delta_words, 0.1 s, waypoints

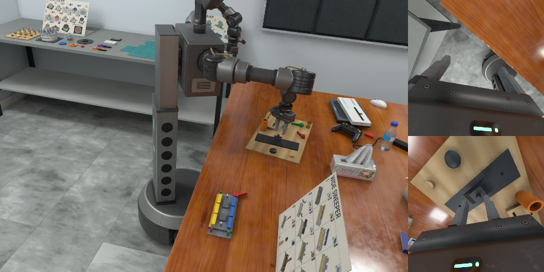R 466 888 1534, 0 100 0, -69 0 72, 36. L 240 783 2244, 0 100 0, 23 0 -97, 110. Base. Camera 975, 4 53 85, 100 -7 0

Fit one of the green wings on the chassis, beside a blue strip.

R right 20 down 2 away 48 cw 4 L left 1 B500500501
